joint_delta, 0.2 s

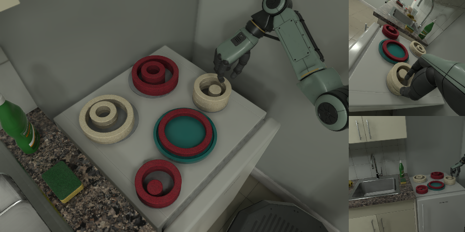R joints 32 22 88 39 -107 -78, 570 -159 950, 0 1 -100, 51 86 0, 13, tips 19 33 149, 21 79 150, 8 53 89, -14 48 80. Torso joints 740. Base. Camera 358 485 1614, 32 -49 -81, -81 -59 3

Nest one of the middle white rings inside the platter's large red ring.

R503504493499500491499t500500500i500500500m500500500r500500500
